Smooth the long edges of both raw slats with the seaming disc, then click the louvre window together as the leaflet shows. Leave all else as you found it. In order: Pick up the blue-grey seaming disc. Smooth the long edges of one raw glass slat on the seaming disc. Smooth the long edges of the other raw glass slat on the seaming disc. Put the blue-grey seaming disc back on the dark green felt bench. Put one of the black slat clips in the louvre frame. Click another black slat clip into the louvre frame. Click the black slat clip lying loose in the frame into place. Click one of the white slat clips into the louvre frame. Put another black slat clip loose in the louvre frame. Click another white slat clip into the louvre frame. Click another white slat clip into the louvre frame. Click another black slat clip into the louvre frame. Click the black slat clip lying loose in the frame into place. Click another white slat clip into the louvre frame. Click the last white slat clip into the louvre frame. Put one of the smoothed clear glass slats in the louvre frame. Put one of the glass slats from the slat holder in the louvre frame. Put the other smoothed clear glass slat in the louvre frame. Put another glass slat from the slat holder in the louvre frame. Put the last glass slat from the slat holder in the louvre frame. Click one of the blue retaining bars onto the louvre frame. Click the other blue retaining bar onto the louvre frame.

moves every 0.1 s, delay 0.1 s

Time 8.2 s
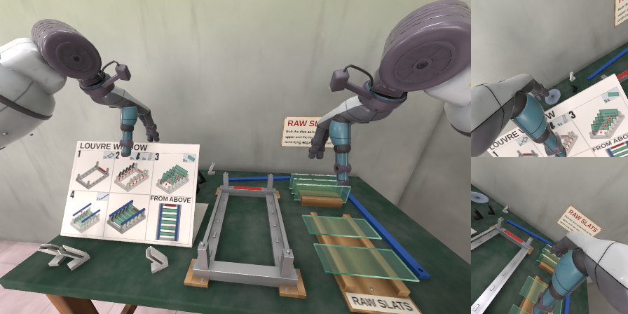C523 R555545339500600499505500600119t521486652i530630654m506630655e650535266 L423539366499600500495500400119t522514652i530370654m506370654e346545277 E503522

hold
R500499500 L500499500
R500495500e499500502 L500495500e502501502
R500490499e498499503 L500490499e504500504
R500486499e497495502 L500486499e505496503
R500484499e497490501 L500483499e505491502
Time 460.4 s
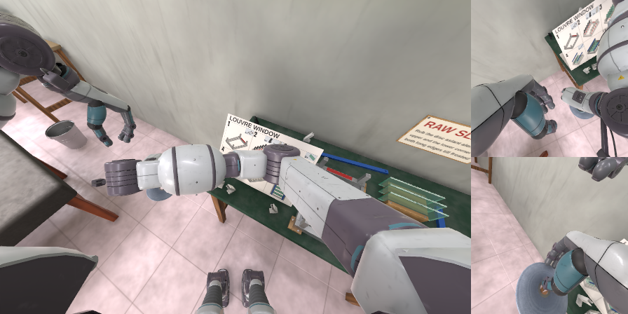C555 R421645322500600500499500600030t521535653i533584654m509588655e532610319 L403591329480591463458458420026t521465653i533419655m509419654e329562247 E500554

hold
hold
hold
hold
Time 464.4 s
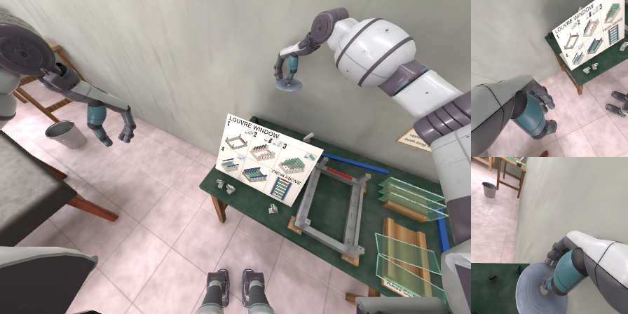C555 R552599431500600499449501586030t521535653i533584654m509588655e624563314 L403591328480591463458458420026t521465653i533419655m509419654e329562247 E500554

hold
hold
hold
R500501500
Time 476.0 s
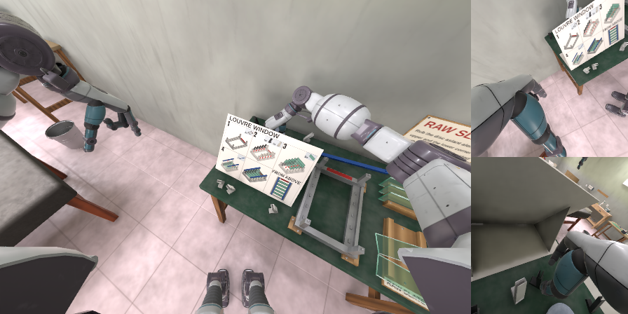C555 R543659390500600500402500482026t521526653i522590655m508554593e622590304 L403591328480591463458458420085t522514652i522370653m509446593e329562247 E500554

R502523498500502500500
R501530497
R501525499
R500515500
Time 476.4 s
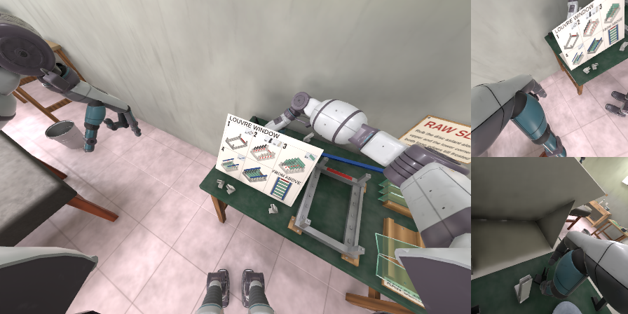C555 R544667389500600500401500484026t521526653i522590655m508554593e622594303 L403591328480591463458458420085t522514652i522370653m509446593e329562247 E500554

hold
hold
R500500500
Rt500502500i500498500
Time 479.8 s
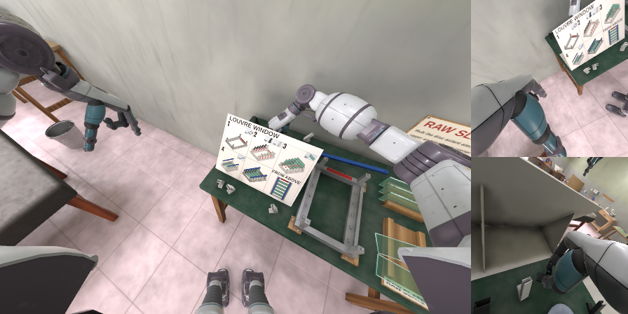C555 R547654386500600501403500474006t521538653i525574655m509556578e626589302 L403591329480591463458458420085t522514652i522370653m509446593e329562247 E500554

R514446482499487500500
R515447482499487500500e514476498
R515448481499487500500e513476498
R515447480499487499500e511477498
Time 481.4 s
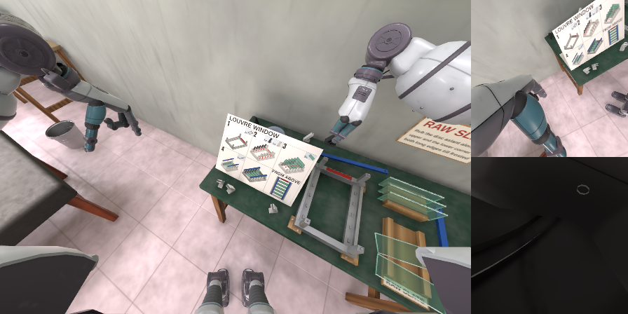C555 R586602337500600500446500416006t522538653i525574655m509556578e657560273 L403592329480591463457458420085t522514652i522370653m509446593e329562247 E500554

R524541470499487500500
R519548476499487500500
R516550479499487499500t505521494
R515551481500487499500
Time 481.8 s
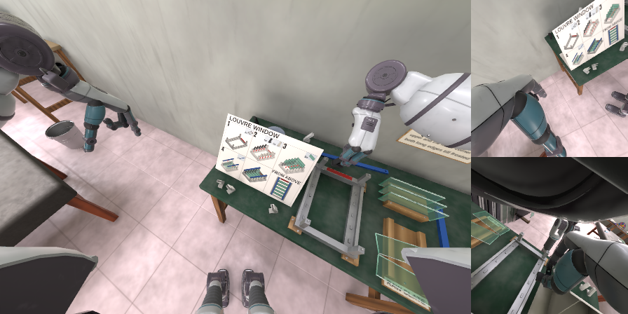C555 R593618327499600500461499408006t522538653i525574655m509556578e661561264 L403591328480591463458458420085t522514652i522370653m509446593e329562247 E500554

R514551481500487499500
R514552481500487500500e502505490
R515552480500488500500
R516551481500488499500
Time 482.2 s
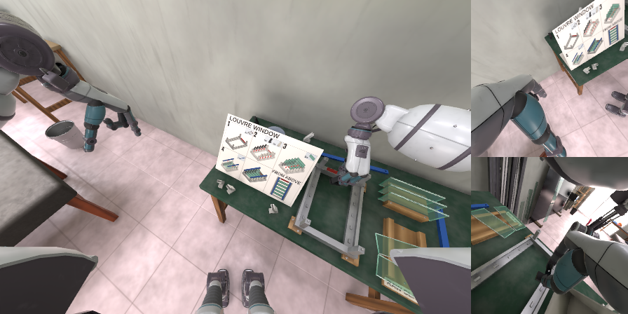C555 R600642318500600499480499402006t524538653i525574655m509556578e662565258 L403591328480591463458458420085t522514652i522370653m509446593e329562247 E500554

R515551481500487499500
R513551483501487500500
R511549485501489500500
R507540490500493499500
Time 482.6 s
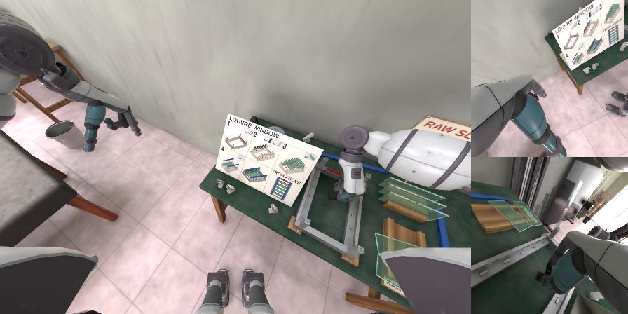C555 R606663311500600499497499400006t524538653i525574655m509556578e662570256 L403591328480591463458458420085t522514652i522370653m509446593e329562247 E500554

R503528495500496499500
R501514499
R500505500
hold
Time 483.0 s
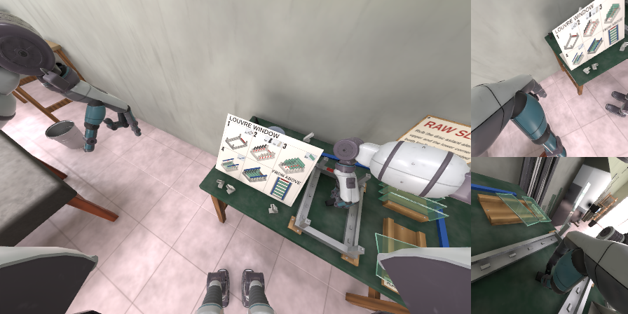C555 R607671310500600499501499400006t524538653i525574655m509556578e661572256 L403591328480591463458458420085t522514652i522370653m509446593e329562247 E500554

hold
Rt502515495i502485495
Rt500505499i500495499
Rt500499500i500501500
hold
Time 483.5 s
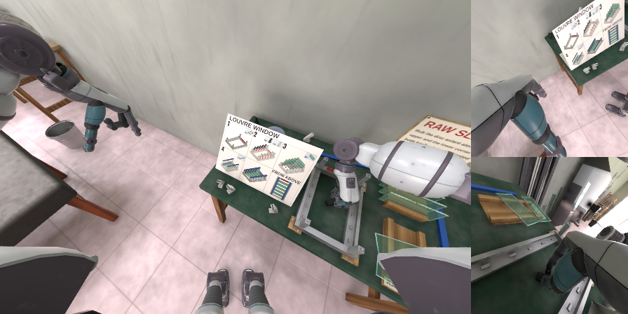C555 R607670310500600499501499400008t523537653i525575655m509556578e661572257 L403591328480591463458458420085t522514652i522370653m509446593e329562247 E500554

hold
Rt501500500i500500499
Rt501497500i500502500
Rt500493500i499508500m500499504
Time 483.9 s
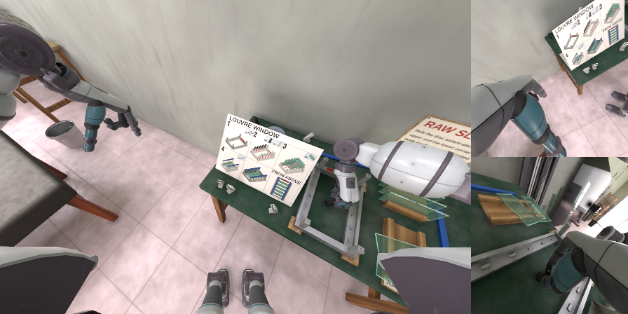C555 R607670310500600499501499400010t524536653i525576655m509556578e661572257 L403591328480591463458458420085t522514652i522370653m509446593e329562247 E500554

Rt498492500i498510500m500499507
Rt498496500i498507500m500500507
Rt498500500m500500508
Rm500500507
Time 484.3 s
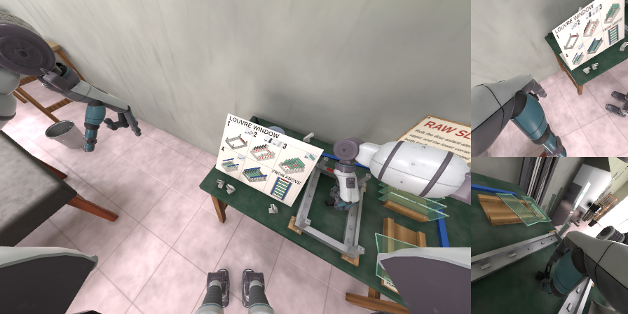C555 R607670310500600499501499400021t522529653i523586655m509555585e661572256 L403591328480591463458458420085t522514652i522370653m509446593e329562247 E500554

Rm500499505
Rm500500503
R500496500
R500478500
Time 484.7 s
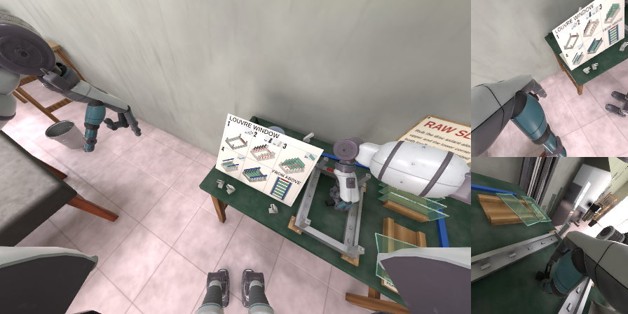C555 R607670310500600499501499400020t522530653i523586655m509554592e661572256 L403591328480591463458458420085t522514652i522370653m509446593e329562247 E500554

R500459501500501500500i500499500
R502456504501508501500
R505466507501515501500
R509480514502519501500
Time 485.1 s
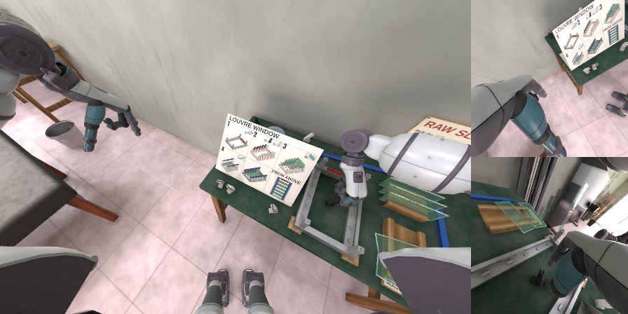C555 R608656311500600501494501400020t521530653i523586655m509554592e664565253 L403591329480591463458458420085t522514652i522370653m509446593e330562247 E500554

R512490519502520502500e503489497
R513497522502520502500
R514498523502520501500
R514499523503520501500
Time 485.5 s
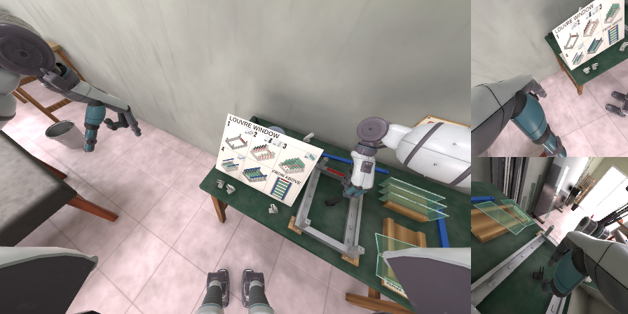C555 R611652317499600503470503405020t522530653i523586655m509554592e664562252 L403591328480591463458458420085t522514652i522370653m509446593e329562247 E500554

R514499523503520501500
R513500522503519500500
R513500523503519500500
R513500524503520500500
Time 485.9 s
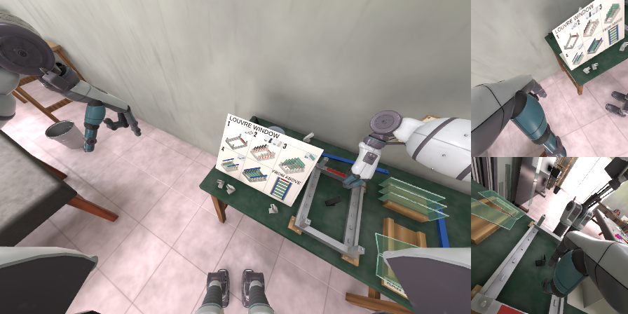C555 R617652328500600507442506419020t521530653i523586655m509554592e665562252 L403591328480591463458458420085t522514652i522370653m509446593e329562247 E500554

R514500523503520500500
R513500522503519500500
R513500523503519499500
R513500523503520499500
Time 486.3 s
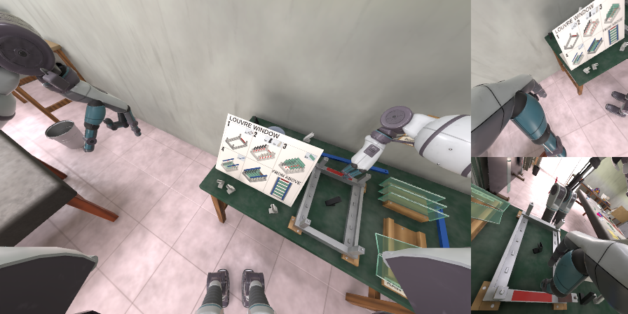C555 R623652338503600509422508438020t521530653i523586655m509554592e664562252 L403591328480591463458458420085t522514652i522370653m509446593e329562247 E500554

R513500523503520499500
R513500523503520499500
R510500524503519499500
R507500525503519498500
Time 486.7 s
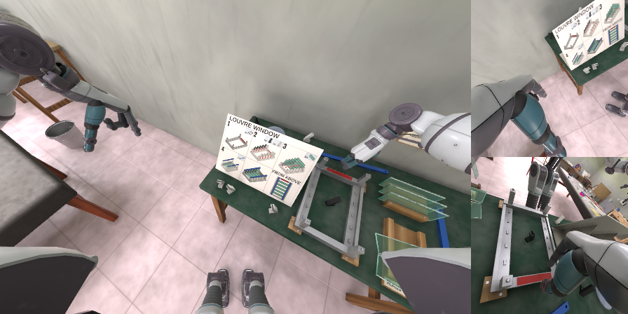C555 R628652348507599511408511463020t521530653i523586655m509554592e664563253 L403591328480591463458458420085t522514652i522370653m509446593e329562247 E500554

R504499524503518498500e499499505
R502499516502512499500
hold
hold
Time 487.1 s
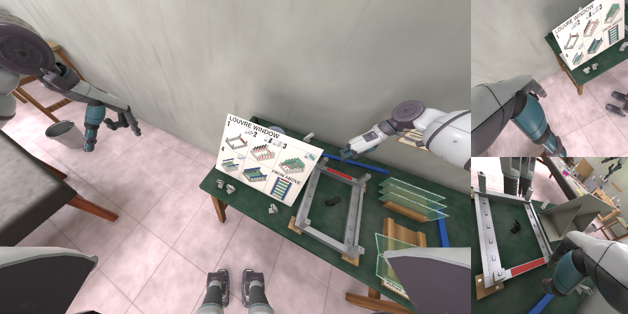C555 R630652356512599511402513483020t521530653i523586655m509554592e664563254 L403591328480591463458458420085t522514652i522370653m509446593e329562247 E500554

R499500500
R499500502501501500500
R496500510501508499500
R492500519501515498500
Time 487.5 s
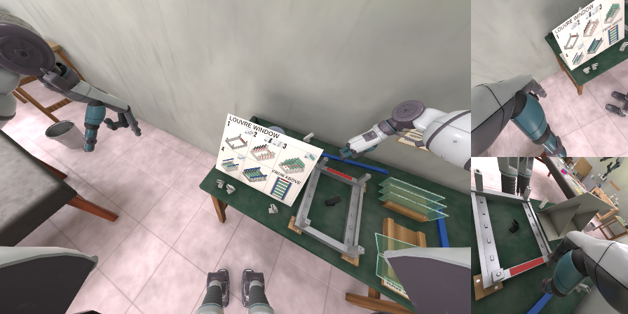C555 R630652357512599512402514485020t522530653i523586655m509554592e664563254 L403591328480591463458458420085t522514652i522370653m509446593e329562247 E500554

R487500523501519498500
R483500521502520498500
R480500518502520498500
R477500516502520498500
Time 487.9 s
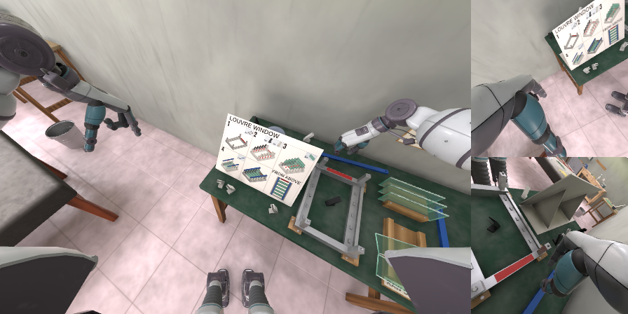C555 R624652365518598509402517512020t521530653i523586655m509554592e663565257 L403591328480591463458458420085t522514652i522370653m509446593e329562247 E500554

R476500515502520498500
R475500515502520498500
R475500514502519498500
R476500514501519498500e496501510
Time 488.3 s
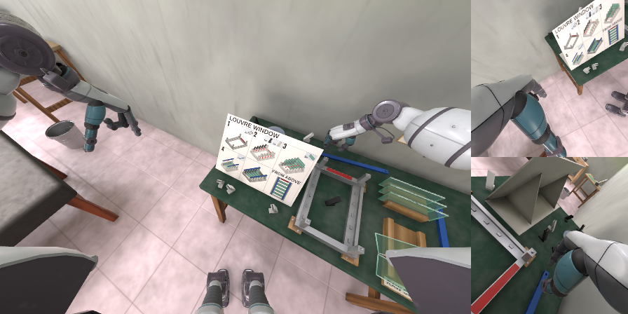C555 R615652371523597505410519539020t521530653i523586655m509554592e661567260 L403591328480591463458458420085t522514652i522370653m509446593e329562247 E500554

R476500514501520498500
R475499515501520497500
R476501514500520497500
R475500515500519498500
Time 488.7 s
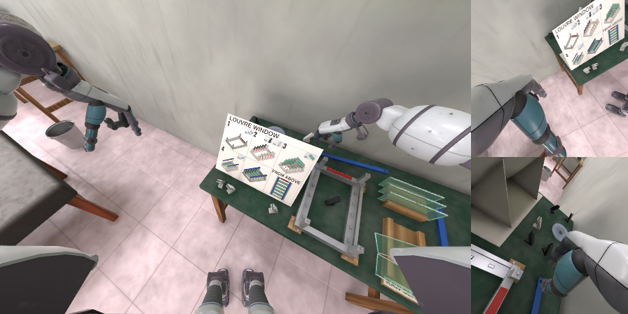C555 R605652377527596498425522562020t521530653i523586655m509554592e658569266 L403592329480591463458458420085t522514652i522370653m509446593e329562247 E500554

R476500515500519498500
R476501514500520497500
R476500514500520497500
R476500515500520497500
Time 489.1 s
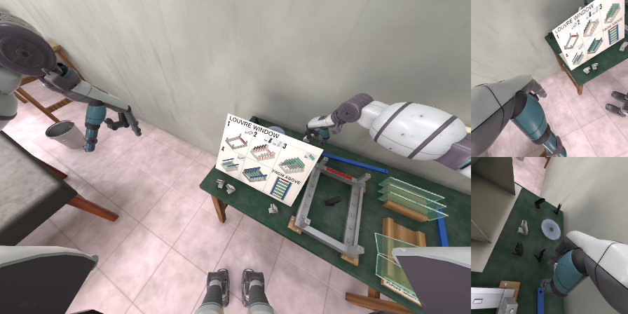C555 R597652382528596491443524578020t521530653i523586655m509554592e655573272 L403592329480591463458458420085t522514652i522370653m509446593e329562247 E500554

R476500515500519497500
R476501515499519497500
R476501514499519497500
R476500515499520498500e478510528
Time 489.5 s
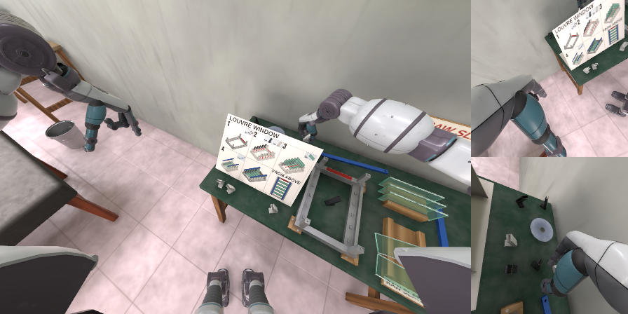C555 R586652388527594481471527592020t521530653i523586655m509554592e645580285 L403592329480591463458458420085t522514652i522370653m509446593e329562247 E500554

R477500515499520498500
R477500515498520498500
R476501514498519498500
R477500515498519498500
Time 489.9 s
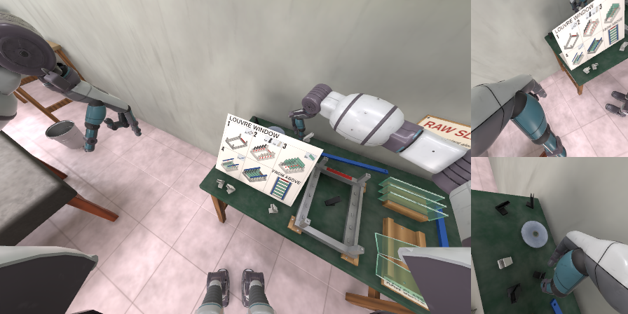C555 R576652393522593472499529596020t522530653i523586655m509554592e635584296 L403591329480591463458458420085t522514652i522370653m509446593e329562247 E500554

R477500515498519498500
R477500514498519498500
R477501514498519498500
R477500514498520498500
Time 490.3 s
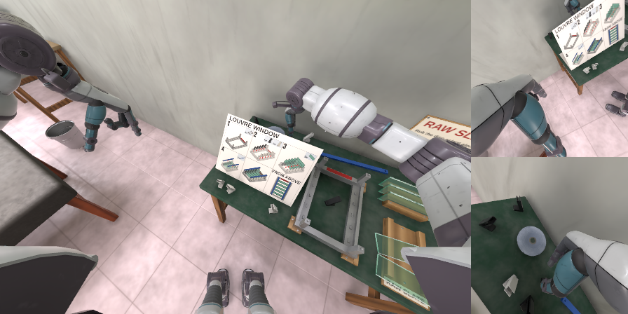C555 R566652399515592464525532591020t521530653i523586655m509554592e622587306 L403592329480591463458458420085t522514652i522370653m509446593e329562247 E500554

R477500514498520499500e468503525
R478500514498519499500
R478500514497519499500
R477500514497519499500
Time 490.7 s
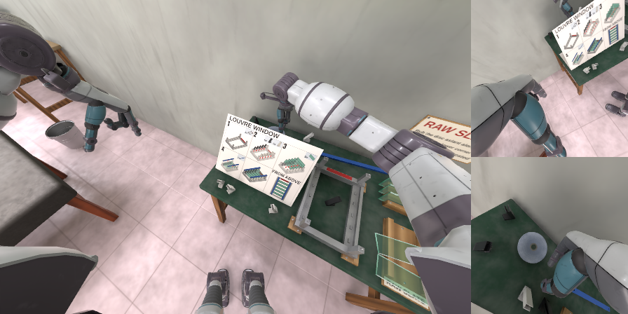C555 R557652404505591458550534580020t521530653i523586655m509554592e609589315 L403591328480591463458458420085t522514652i522370653m509446593e329562247 E500554

R478500514498519499500
R478501514498519500500
R478501513498520500500
R478500514498520500500
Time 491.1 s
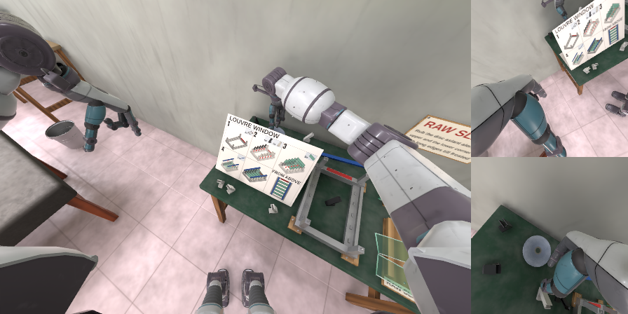C555 R547652410492589455570537561020t522530653i523586655m509554592e594590322 L403591328480591463458458420085t522514652i522370653m509446593e329562247 E500554

R478500514498519500500
R478501513498519500500
R478501513498519500500
R478502512499519501500e466493513
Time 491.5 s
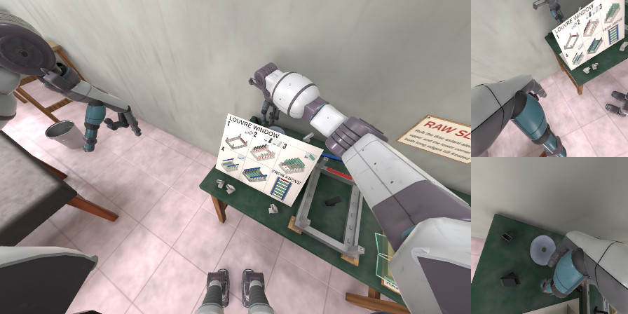C555 R538652415479587456584539538020t521530653i523586655m509554592e579589328 L403591329480591463458458420085t522514652i522370653m509446593e329562247 E500554

R480505512499519501500e467493511
R482509510499520501500e469496509
R484520503498520501500
R486526498499518501500
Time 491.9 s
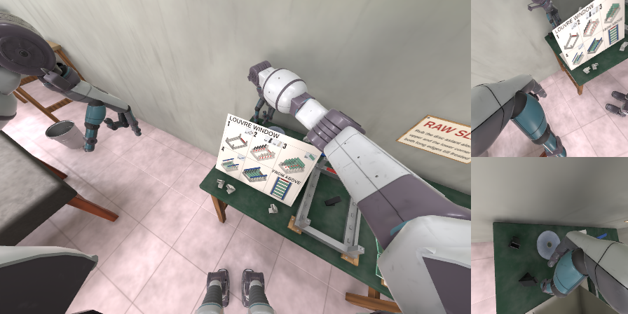C555 R530654420468586461590541516020t522530653i523586655m509554592e568587331 L403591329480591463458458420085t522514652i522370653m509446593e329562247 E500554

R492520497500511500500
hold
hold
hold
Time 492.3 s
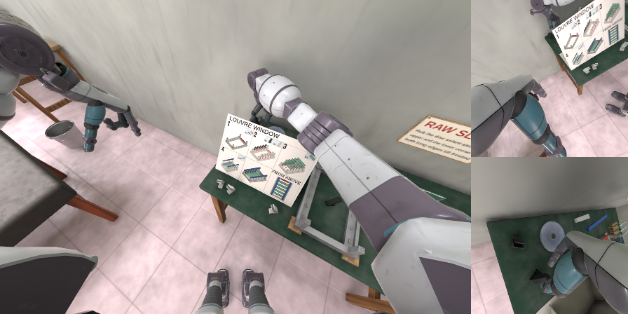C555 R526661419461586466591542500020t522530653i523586655m509554592e563590331 L403591328480591463458458420085t522514652i522370653m509446593e329562247 E500554

R496511494
R492520489499500501500
R490526487
R490521491
